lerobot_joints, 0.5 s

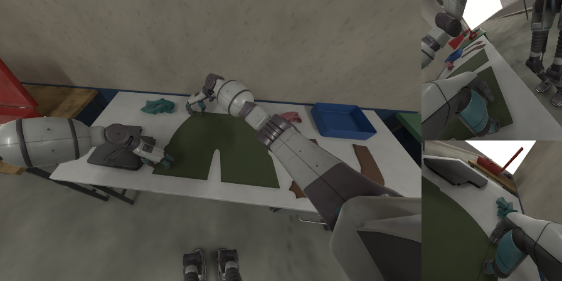R joints 73 11 -51 50 74 -65 -53, 862 17 825, -1 0 -100, 29 96 0, 46, tips 21 25 153, 30 91 154, 6 91 154. L joints 102 62 -120 112 114 -37 -71, 492 216 831, 0 0 -100, 14 99 0, 46, tips 21 -25 153, 30 -91 155, 6 -91 154. Torso joints 521. Base. Head -6 54. Camera 157 -7 1484, 58 -6 -81, -10 -100 0
{"right_j1.pos": 72.7, "right_j2.pos": 11.1, "right_j3.pos": -50.7, "right_j4.pos": 49.6, "right_j5.pos": 74.1, "right_j6.pos": -64.6, "right_j7.pos": -53.4, "right_grip.pos": 39, "right_thumb_x.pos": 21.5, "right_thumb_y.pos": 24.8, "right_thumb_z.pos": 152.9, "right_index_x.pos": 29.7, "right_index_y.pos": 91.4, "right_index_z.pos": 154.4, "right_middle_x.pos": 5.9, "right_middle_y.pos": 91.4, "right_middle_z.pos": 154.5, "left_j1.pos": 101.5, "left_j2.pos": 61.7, "left_j3.pos": -120.2, "left_j4.pos": 112.1, "left_j5.pos": 114.2, "left_j6.pos": -37.3, "left_j7.pos": -71.4, "left_grip.pos": 38, "left_thumb_x.pos": 21.4, "left_thumb_y.pos": -25.3, "left_thumb_z.pos": 153.4, "left_index_x.pos": 29.6, "left_index_y.pos": -91.4, "left_index_z.pos": 154.6, "left_middle_x.pos": 6.0, "left_middle_y.pos": -91.2, "left_middle_z.pos": 154.4, "t1.pos": 520.7, "forward.pos": 0.0, "left.pos": 0.0, "turn_left.pos": 0.0, "pan.pos": -5.7, "tilt.pos": 54.5}

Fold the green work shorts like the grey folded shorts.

{"right_j1.pos": 72.5, "right_j2.pos": 10.8, "right_j3.pos": -50.6, "right_j4.pos": 48.8, "right_j5.pos": 74.1, "right_j6.pos": -64.2, "right_j7.pos": -54.1, "right_grip.pos": 39, "right_thumb_x.pos": 21.6, "right_thumb_y.pos": 24.4, "right_thumb_z.pos": 152.8, "right_index_x.pos": 29.6, "right_index_y.pos": 91.4, "right_index_z.pos": 154.3, "right_middle_x.pos": 6.0, "right_middle_y.pos": 91.2, "right_middle_z.pos": 154.7, "left_j1.pos": 100.7, "left_j2.pos": 61.4, "left_j3.pos": -120.0, "left_j4.pos": 111.5, "left_j5.pos": 114.3, "left_j6.pos": -37.0, "left_j7.pos": -71.9, "left_grip.pos": 39, "left_thumb_x.pos": 21.2, "left_thumb_y.pos": -24.9, "left_thumb_z.pos": 153.5, "left_index_x.pos": 29.6, "left_index_y.pos": -91.1, "left_index_z.pos": 154.7, "left_middle_x.pos": 6.0, "left_middle_y.pos": -90.3, "left_middle_z.pos": 154.0, "t1.pos": 520.6, "forward.pos": 0.1, "left.pos": -0.1, "turn_left.pos": 0.0, "pan.pos": -5.6, "tilt.pos": 54.4}
